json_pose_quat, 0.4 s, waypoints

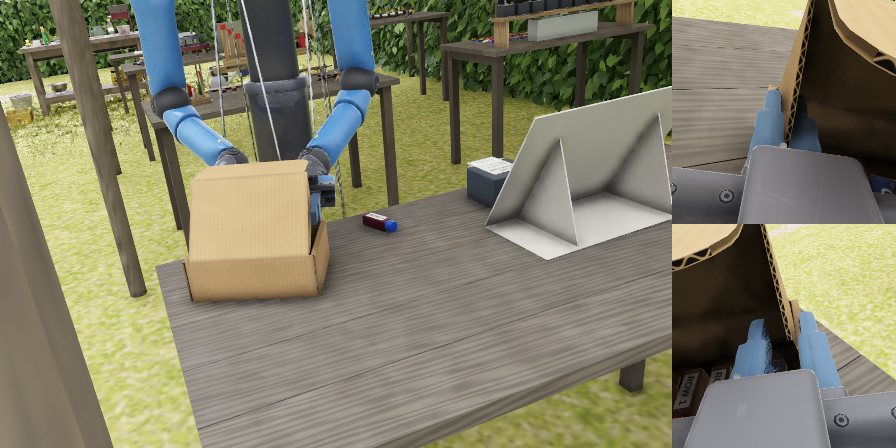R 487 -58 126, 99 -4 -14, -4 -100 -2, 24. L 518 152 123, 99 6 -14, 7 -100 6, 6. Base. Camera 1539 328 536, -91 -11 -39, -8 99 -11
{"right": {"position": [0.487, -0.058, 0.126], "rotation": [0.006, 0.756, -0.022, 0.654], "gripper": 0.024}, "left": {"position": [0.518, 0.152, 0.123], "rotation": [0.001, 0.752, 0.045, 0.658], "gripper": 0.006}, "base": [0.000, 0.000, 0.000]}

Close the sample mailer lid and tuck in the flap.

{"right": {"position": [0.437, -0.083, 0.166], "rotation": [0.056, 0.777, 0.117, 0.616], "gripper": 0.076}, "left": {"position": [0.518, 0.153, 0.123], "rotation": [0.001, 0.753, 0.046, 0.657], "gripper": 0.000}}
